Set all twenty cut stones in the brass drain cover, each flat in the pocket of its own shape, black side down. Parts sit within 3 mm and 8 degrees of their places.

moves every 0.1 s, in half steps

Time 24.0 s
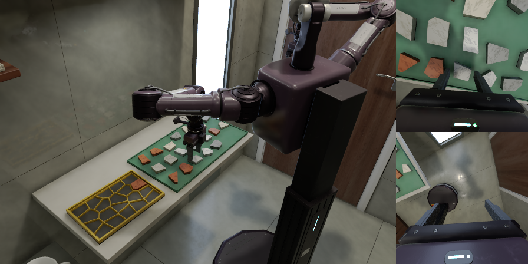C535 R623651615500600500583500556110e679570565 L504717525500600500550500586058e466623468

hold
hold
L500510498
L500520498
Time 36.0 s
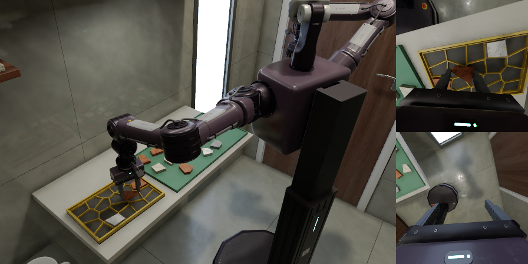C535 R622650615500600500583500556110e679571565 L444714462500600500420500440052e494619415

L461508469500452502500
L472508475500464500500
L481506482500476500500
L490502490500486502500
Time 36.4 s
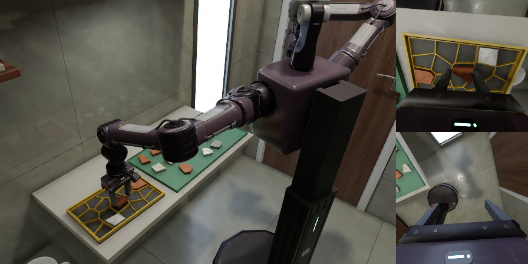C535 R622650615500600500583500556110e679571565 L438716458500600500436500423052e492619416

L497500495
L500498498500498500500
hold
hold
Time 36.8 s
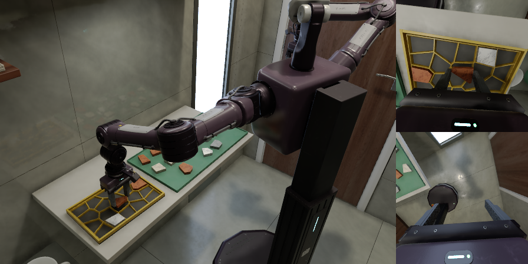C535 R622650615500600500583500556110e679571565 L437717457500600500439500421052e492619416

L502510498
L502520498e493510505
L502520498
L502516500
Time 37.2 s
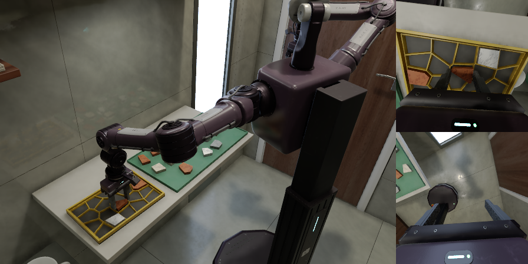C535 R622650615500600500583500556110e679570566 L437721457500600500439500421052e491620417

L504510501
L504504501500500500510
L502500498500500500509
L502498498
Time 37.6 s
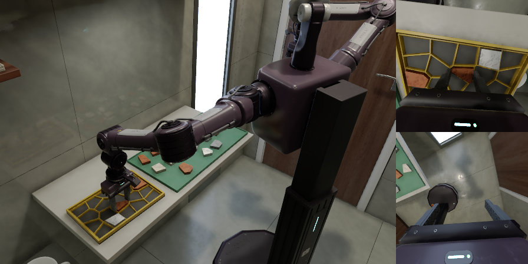C535 R622651615500600500583500556110e679571566 L437722457500600500439500421052e491620417

hold
hold
hold
hold
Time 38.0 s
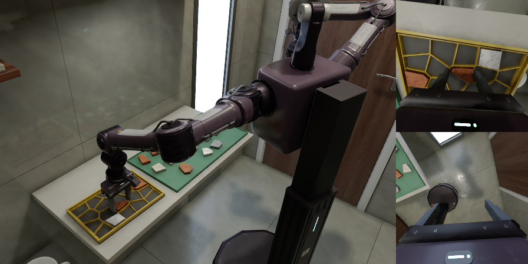C535 R622650615500600500583500556110e679571566 L437722457500600500439500421061e491620417

hold
L502484500
L504472501
L508470510500506500500
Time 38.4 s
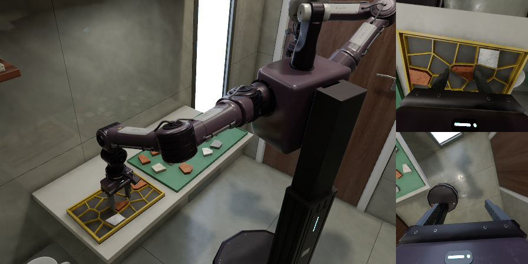C535 R622650615500600500583500556110e679571566 L437718457500600500438500421061e491620417

L516474521500512500500
L527480539500520500500
L537486553500530500500
L546490569500538500500
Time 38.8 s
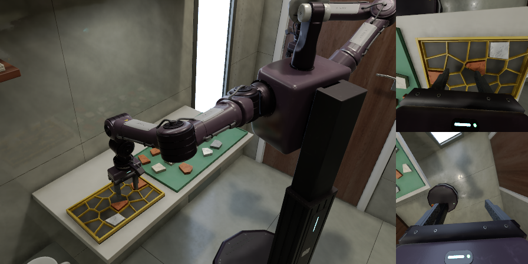C535 R622650615500600500583500556110e679571566 L444715467500600500425500434061e491620417

L554494583500546500500
L561496590500550500500
L562498595500552500500
L564498597500552500500
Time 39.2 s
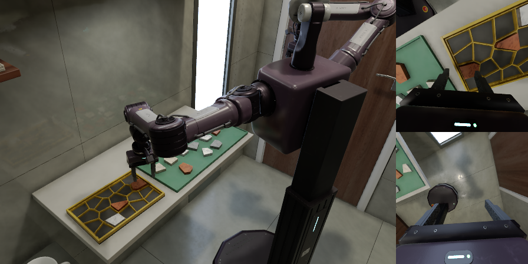C535 R622651615500600500583500556110e679570566 L457714487500600500405500467061e485621423

L564498597500552500500
L562500595500554500500
L562500595500554500500
L562500595500552500500
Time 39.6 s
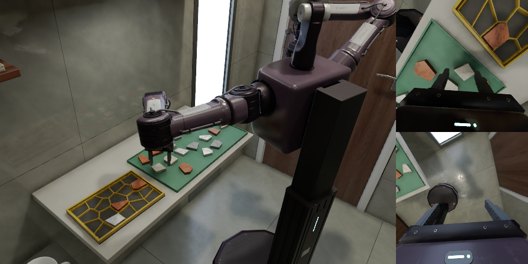C535 R622651615500600500583500556110e679571566 L470715509500600500400500508061e475625437

L564500595502552500500
L561502592502550500500e464514599
L558504586500548498500e470502600
L547504576500542500500e479496596
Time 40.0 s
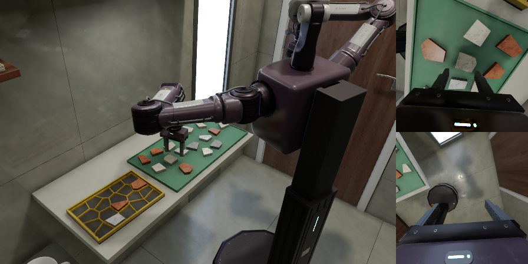C535 R622651615500600500583500556110e679571565 L483715529500600500410500544061e467628457

L542508560500534500500e487492583
L533506544500526500500e492482566
L523504531500518500500e496482546
L511502518502510500500e499492528
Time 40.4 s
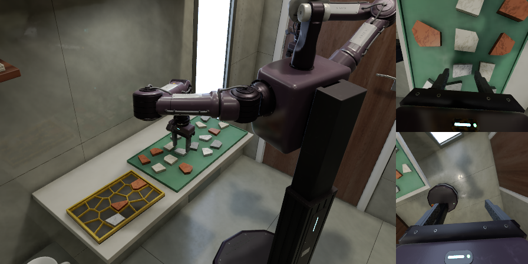C535 R623651615500600500583500556110e679571565 L489717538500600500419500559061e466625472

L507502507
hold
hold
hold
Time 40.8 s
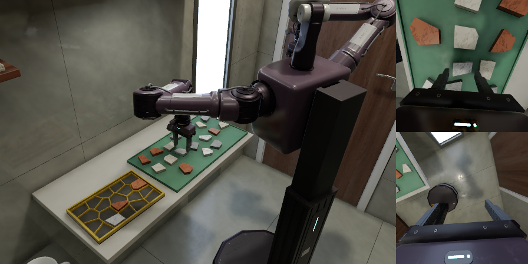C535 R622651615500600500583500556110e679571565 L490717539500600500420500560061e466625473

L500500498500502500500
hold
L500504498
L500516498
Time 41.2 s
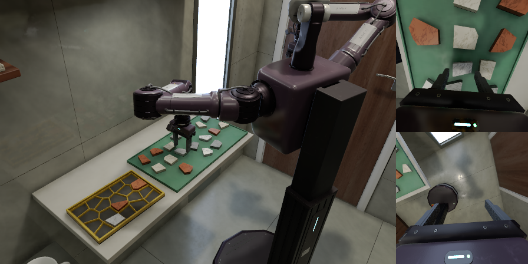C535 R623651615500600500583500556110e679571565 L490718539500600500420500561061e466625474

L500520498
L498516498
L500508498
hold
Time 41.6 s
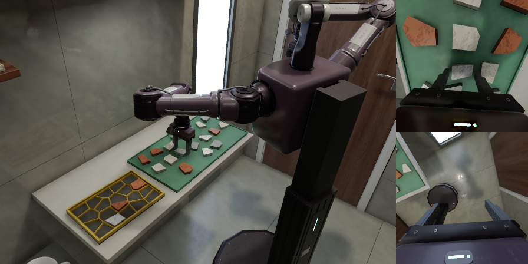C535 R622651615500600500583500556110e679571565 L490721539500600500420500561061e466626474

hold
L500498498500500500480
hold
hold
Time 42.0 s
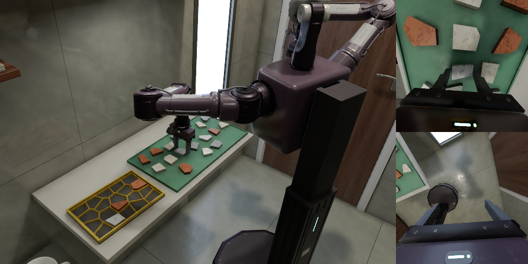C535 R623651615500600500583500556110e679571565 L490721539500600500420500561050e466626474

L500500498
hold
hold
hold
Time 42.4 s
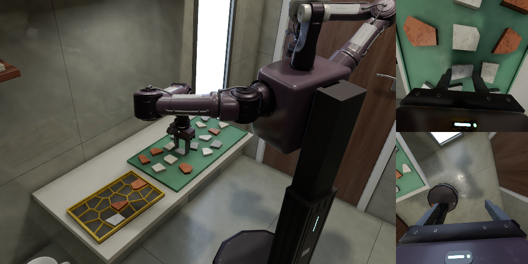C535 R623651615500600500583500556110e679571565 L490721539500600500420500561049e466626474

L500500498500500500490
hold
hold
hold
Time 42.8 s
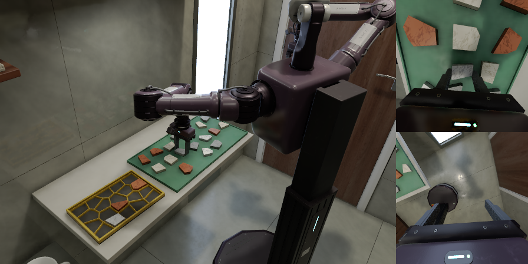C535 R623651615500600500583500556110e679571565 L490721539500600500420500561049e466626474

hold
hold
hold
L500486498
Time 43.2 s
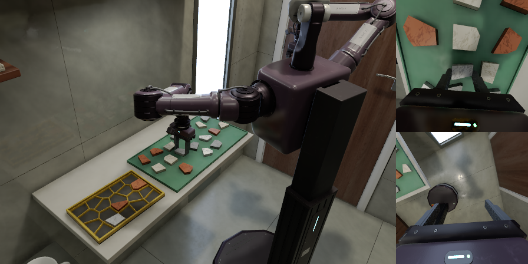C535 R623651615500600500583500556110e679571565 L490721538500600500420500561049e466626474

L498474498
L492468490500506500500
L484470479500516500500
L470476466500528498500
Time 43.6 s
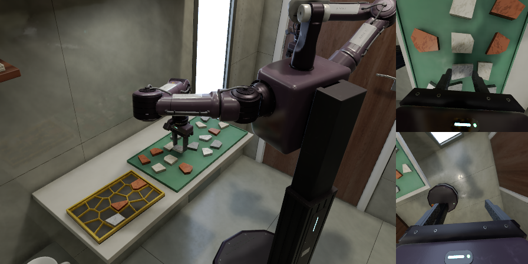C535 R623651615500600500583500556110e679571565 L488715537500600500424500565049e466624470

L456484453500538500500
L441490443500550500500
L431494431500560500500
L422496423500564500500
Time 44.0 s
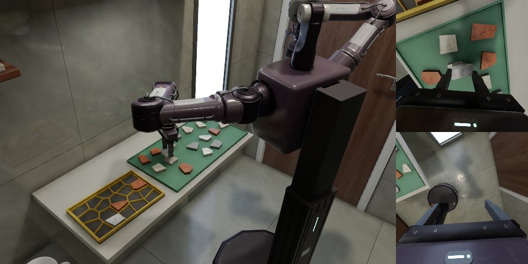C535 R622651615500600500583500556110e679571565 L473713523501600500458500591049e468624455

L419498420500568500500
L419498420500570500500
L421498421500570502500
L421500421500572502500
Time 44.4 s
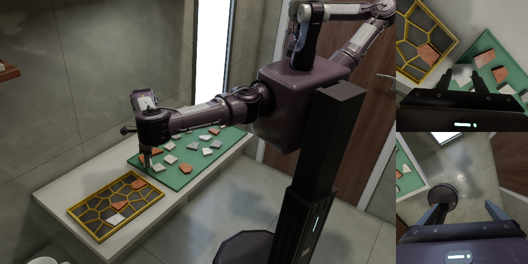C535 R622651615500600500583500556110e679571565 L455713505500600500509500600049e474624439

L421502421500570500500
L424504423500568500500
L428506428500564502500
L438508438500556502500
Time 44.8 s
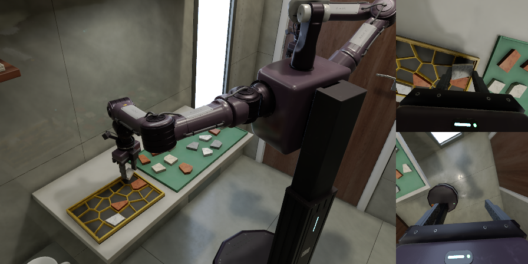C535 R622650615500600500583500556110e679571565 L438714489501600500555500583049e478625432

L448508448500546502500
L462508461500534502500
L474506473500524500500
L487502483500516500500
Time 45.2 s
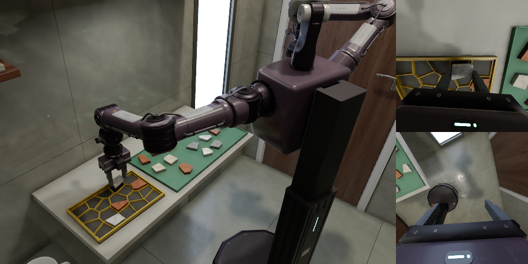C535 R622650615500600500583500556110e679571565 L430717481501600500573500568049e478625432

L495500493
hold
hold
L502498498500502500500
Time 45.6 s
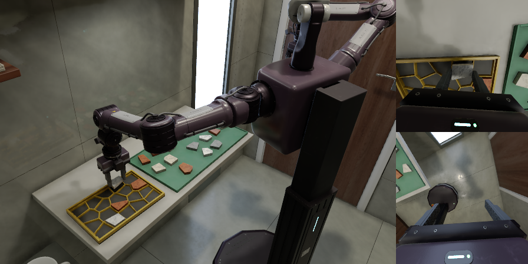C535 R622651615500600500583500556110e679571565 L429717481500600500575500567049e478625432

hold
hold
L504508501
L504518501
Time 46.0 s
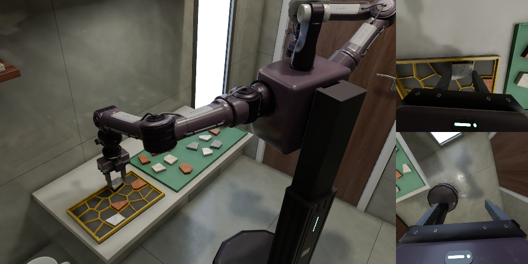C535 R622650615500600500583500556110e679571565 L429718481500600500575500566049e478625432

L504520501
L502516500
L502510498
L502504500500500500510
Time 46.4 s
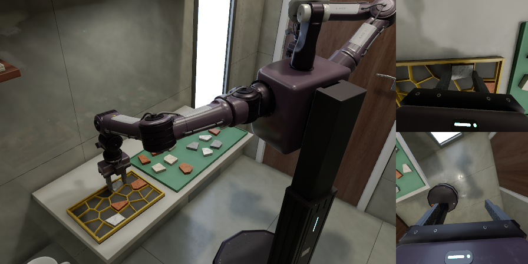C535 R622650615500600500583500556110e679571565 L429722481501600500575500566049e477625433

L504500501500500500509
hold
hold
hold
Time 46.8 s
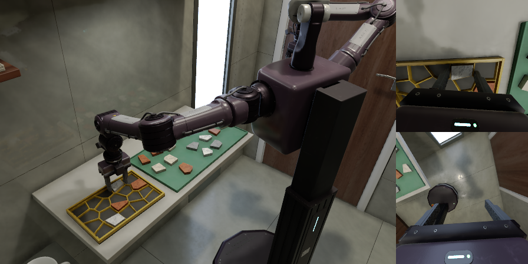C535 R622651615500600500583500556110e679571565 L429722481501600500575500566058e477625433

hold
hold
hold
L502484498
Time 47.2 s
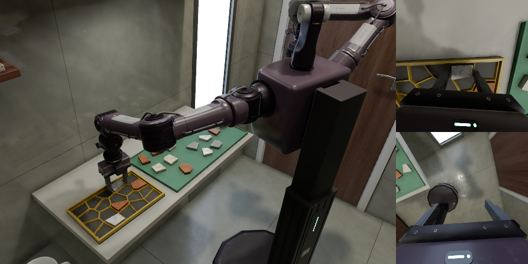C535 R622651615500600500583500556110e679571565 L429722481501600499575500566058e477625433

L502472500502498502509
L508470512502492502500
L518474524500486500500
L529480542498476500500
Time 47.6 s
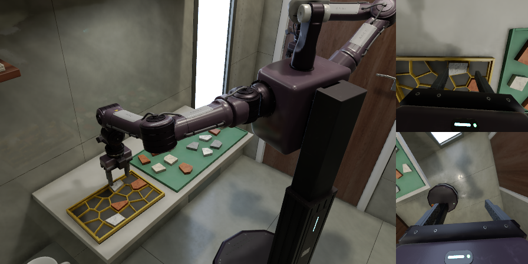C535 R622650615500600500583500556110e679571565 L432716484500600500569500572067e478625432

L540484560500464500500
L551490578500454500500
L561494590500446500500
L567496600500440500500
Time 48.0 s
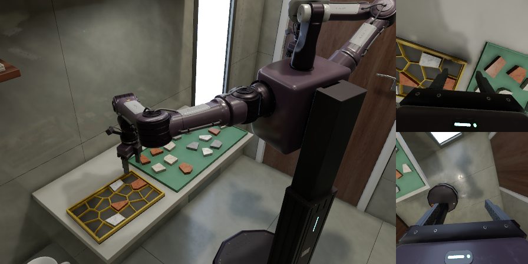C535 R622651615500600500583500556110e679571565 L443714503500600500539500592067e474625438

L569496602500436500500
L569498604500434500500e468500576
L568498606500434500500e473502584
L570498606500434500500e474504597
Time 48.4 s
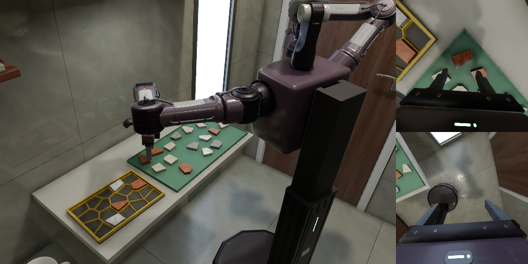C535 R622651615500600500583500556110e679571565 L458714526500600500490500600067e468625454

L571498604500434500500e479498604
Re496500501 L570498606502436500500e488482610
Re495496503 L569498604502436500500e497468617
L569498604500434500500e507468619
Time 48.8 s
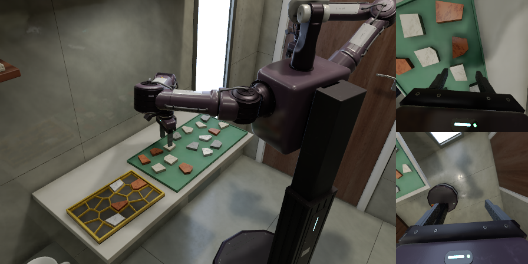C535 R622650615500600500583500556110e679571565 L473714549500600500445500583067e466622477

L567500603500434500500e520476624
L565504599500438500500e528488615
L561504592502442500500e533504599
L555506581502448500500e533510585
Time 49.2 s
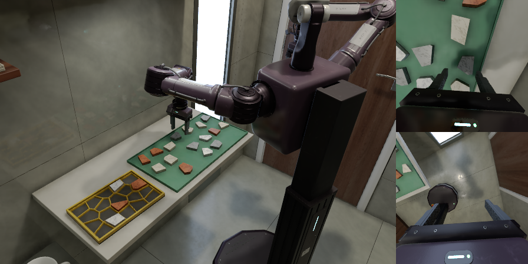C535 R623651616500600500583500557110e679571565 L487716571500600499413500550067e471619502

L545506567502456500500e537504576
L534506549502468500500e529500554
L523506533500478498500e524506539
L511502518500488498500
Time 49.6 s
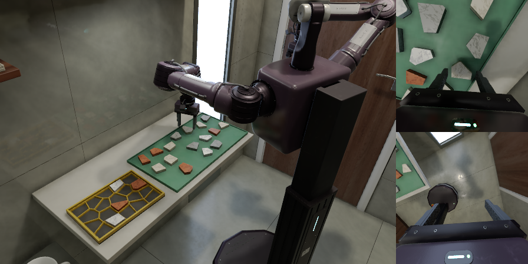C535 R623651616500600500583500556110e679571565 L494717582500600499404501530067e478620514

L505502507502494500500
hold
L501498496500500500500
hold
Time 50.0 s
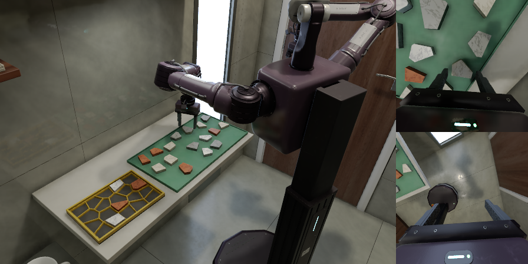C535 R623651615500600500583500556110e679571565 L495717582500600500404500528067e479620515

hold
hold
hold
L499500496
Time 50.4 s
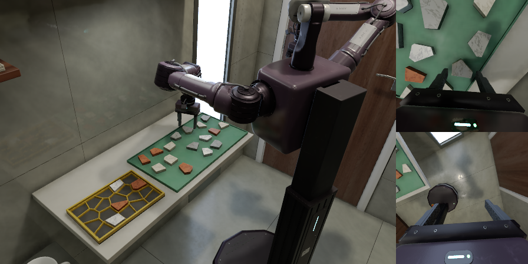C535 R623651616500600500583500556110e679571565 L495717582500600500404500528067e479620515

L497500493
hold
hold
hold
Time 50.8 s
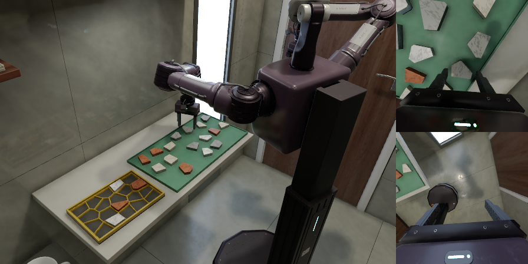C535 R623651615500600500583500556110e679571565 L494717582500600500404500528067e478620515

L500510498
L498520498
L498520498
L498512500
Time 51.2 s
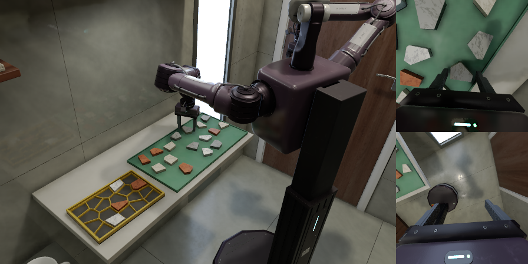C535 R623651616500600500583500556110e679571565 L494721582500600499404500528067e479622516

L500504498
L501500496
hold
L500500498500500500480
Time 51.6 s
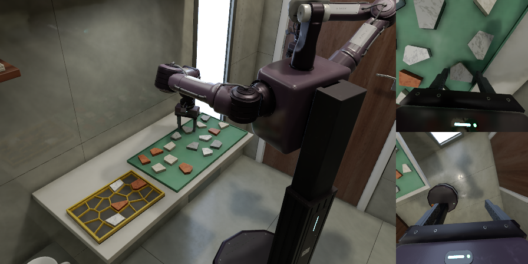C535 R623651615500600500583500556110e679571565 L494721582500600500404500528067e479622516

hold
hold
L499498496
hold
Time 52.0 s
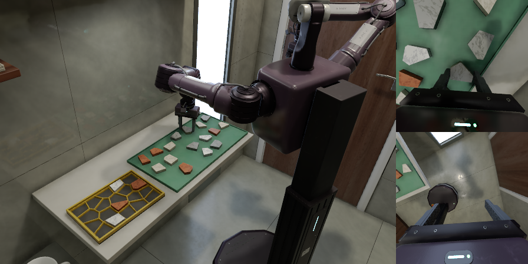C535 R623651616500600500583500556110e679571565 L494722582500600499404500528055e479623516

hold
hold
L500498498
hold
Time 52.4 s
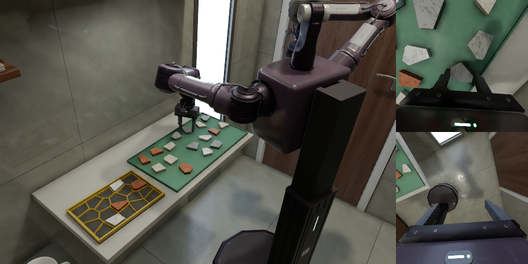C535 R623651616500600500583500556110e679571565 L494722582500600499404500528055e479623516

hold
hold
L501484496
L499472496
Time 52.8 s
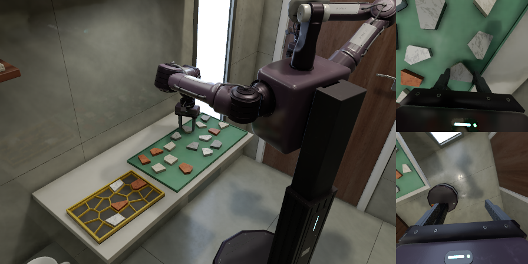C535 R623651616500600500583500556110e679571565 L494719582500600500404500528055e479622516

L492468486502506500500
L487470471500516500500
L478476453500526500500
L467482437500536500500
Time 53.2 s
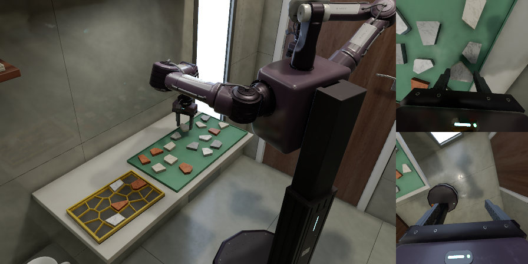C535 R623651616500600500583500556110e679571565 L490714575500600500409500542055e475618509

L458490417500548498500e470478430
L450492404500556498500
L446496395500560500500
L445498390500564500500
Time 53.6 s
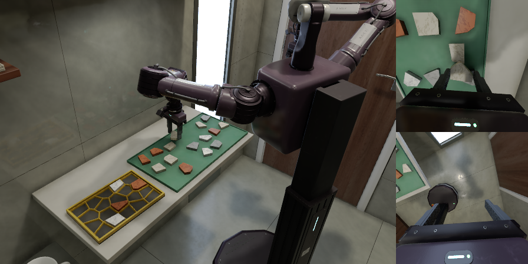C535 R623651615500600500583500556110e679571565 L479713554500600500435500576055e468614489

L445498388498566500500
L443498388498566500500
L443500388500566500500e505500393
L445500388500566500500e513508395
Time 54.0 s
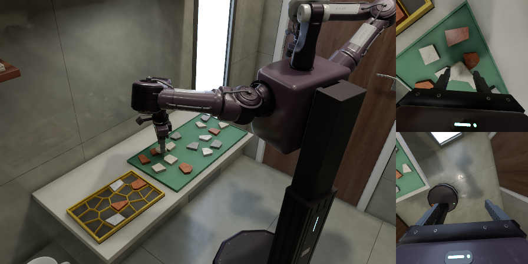C535 R622651615500600500583500556110e679571565 L466713529501600500480500598055e467614464

L445498390500566500500e519528392
L445498388500566500500e529540397
L443500388500566502500
L445500390500566502500
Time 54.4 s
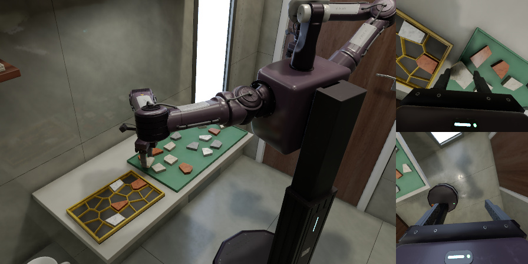C535 R622651615500600500583500556110e679571565 L453713505500600500529499596056e473622440

L445500390500568500500
L445502390498566500500e539522442
L448504395498564502500e533506453
L450506404500560502500e527496464
